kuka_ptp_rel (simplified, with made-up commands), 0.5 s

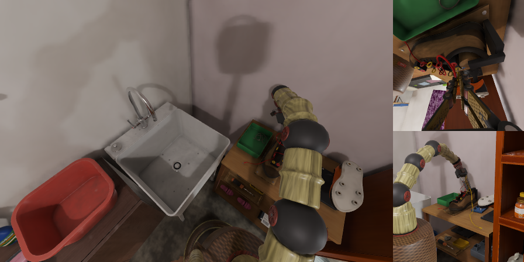R joints -20 51 11 52 -33 97 136, 706 80 162, -25 -67 -70, 93 -36 0, 5. Torso joints 160. Base. Head 39 54. Camera 37 239 841, 46 37 -81, 62 -78 0

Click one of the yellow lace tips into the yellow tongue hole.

PTP_REL {A1 -0.42, A2 1.23, A3 -0.71, A4 -1.51, A5 -0.04, A6 1.38, A7 -0.30}
GRIP(0.1)
